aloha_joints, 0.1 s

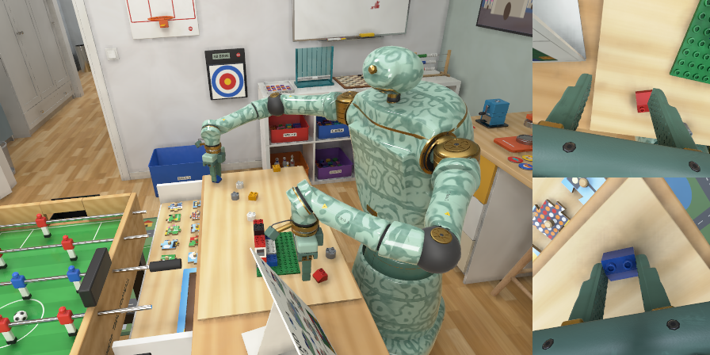R joints 97 59 -97 62 -114 90 -159, 581 -509 32, 1 0 -100, -70 -72 -1, 31. L joints 91 43 -75 104 123 -121 82, 528 206 111, 0 0 -100, -30 -95 0, 60. Torso joints 200. Base. Camera 854 837 780, -30 -82 -49, -93 37 -4
[1.587, 0.755, -1.303, 1.811, 2.144, -2.109, 1.435, 0.54, 1.694, 1.025, -1.690, 1.076, -1.985, 1.568, -2.782, 0.28, 0.200, 0.000, 0.000, 0.000]

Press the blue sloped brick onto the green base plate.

[1.587, 0.755, -1.304, 1.811, 2.144, -2.109, 1.435, 0.54, 1.754, 1.056, -1.699, 1.190, -2.022, 1.628, -2.740, 0.00, 0.200, 0.000, 0.000, 0.000]
